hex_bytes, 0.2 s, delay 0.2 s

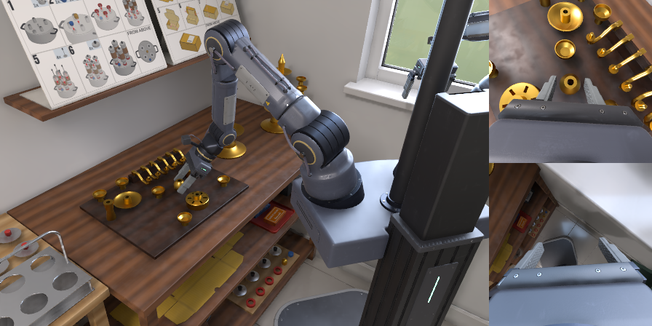R 592 495 1199, -2 97 26, 100 0 8, 110. L -188 762 1045, -61 77 -19, -30 0 95, 54. Base. Camera 799, 2 54 84, 100 -3 0

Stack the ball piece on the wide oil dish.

800800800800800800000802805801800800800812800800800
